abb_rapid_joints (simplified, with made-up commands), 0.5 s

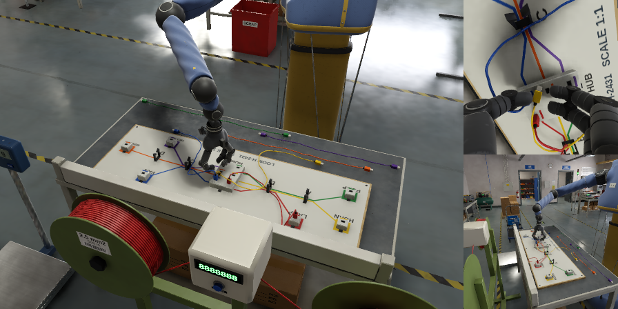R joints 59 52 -77 86 -74 -17 -22, 760 -426 81, 4 3 -100, -78 62 -1, 26, tips 0 -25 158, 15 23 160, -15 23 160. Torso joints 923. Base. Camera 1975 -197 1184, -76 -10 -64, -13 99 0
MoveAbsJ [59.4,52.2,-77.3,86.4,-73.7,-17.3,-22.5], v10, fine, tool0;
g_MoveTo 25.8;
Set_thumb [0.0,-25.1,158.4];
Set_index [15.2,23.3,159.6];
Set_middle [-15.2,23.0,159.9];
Set_torso [923.1];
Set_base [0.0,0.0,0.0];

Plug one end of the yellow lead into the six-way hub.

MoveAbsJ [58.6,53.1,-77.3,86.2,-70.9,-16.7,-27.1], v20, fine, tool0;
g_MoveTo 12.7;
Set_thumb [0.0,-19.0,156.2];
Set_index [15.2,18.9,158.5];
Set_middle [-15.2,18.5,158.3];
